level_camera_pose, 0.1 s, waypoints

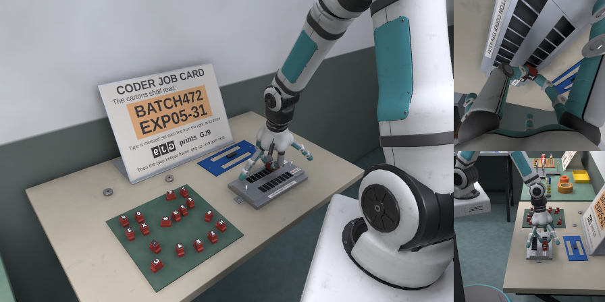R 170 550 794, 6 97 23, -35 -20 91, 85, tips 0 -16 147, 112 -36 129, 11 14 148, -69 95 129, -112 -36 129. Camera 604, 3 55 84, 100 -6 0
R542637448506597523465480591085t500500500i500500500m500500500r500500500l500500500

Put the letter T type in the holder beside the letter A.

R542639448505597523464480591083t500501499m499498499
